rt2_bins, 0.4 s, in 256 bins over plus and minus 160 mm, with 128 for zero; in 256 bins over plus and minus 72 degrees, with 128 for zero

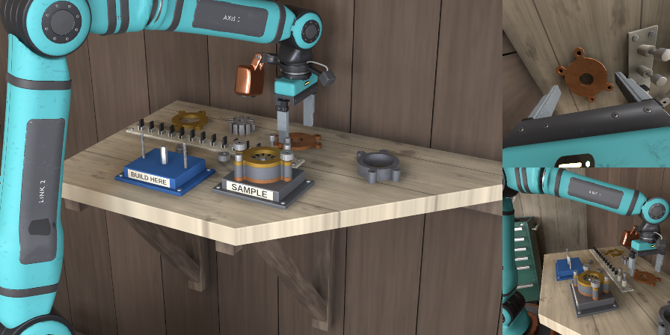R 635 -307 34, 0 0 -100, -99 11 0, 102. Camera -925 -918 712, 83 38 -42, 41 -91 -2

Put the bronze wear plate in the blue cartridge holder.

0 128 128 116 128 128 128 19
